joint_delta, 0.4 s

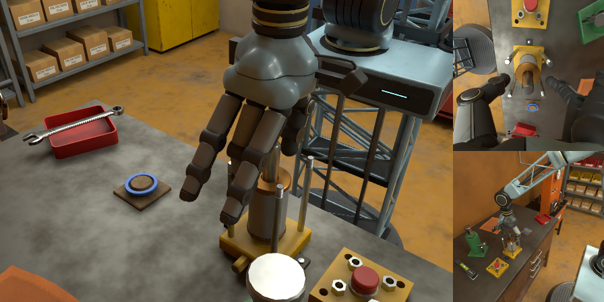R joints 3 17 17 112 -6 52 18, 622 119 1067, 0 1 -100, 100 -2 0, 72, tips 0 -49 176, 30 125 156, 0 46 178, -30 124 157. Torso joints 490. Base. Camera 1010 342 1398, -65 -49 -58, -61 79 0

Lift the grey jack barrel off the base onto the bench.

R493524494519489457509501t500500500i500500500m500500500r500501500 B500500500
